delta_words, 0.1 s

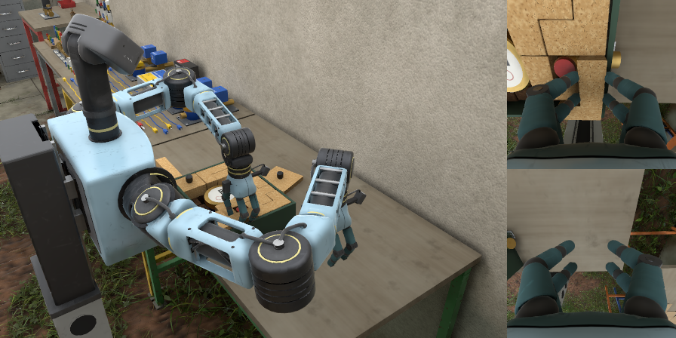R 145 702 774, 0 100 0, 54 0 -84, 44, tips 19 -31 131, 19 30 131, -19 30 131, -19 -31 131. L -58 762 987, -1 100 -1, 55 0 -84, 31, tips 19 24 130, 19 -23 131, -19 -24 131, -19 24 131. Base. Camera 1660, -2 53 85, 100 3 0

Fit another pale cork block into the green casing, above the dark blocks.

R tipaway 0 open 1i500500500m500499500r500500500 L right 0 tipaway 0 open 4t500503500i500497500m500497500r500503500 B500500500
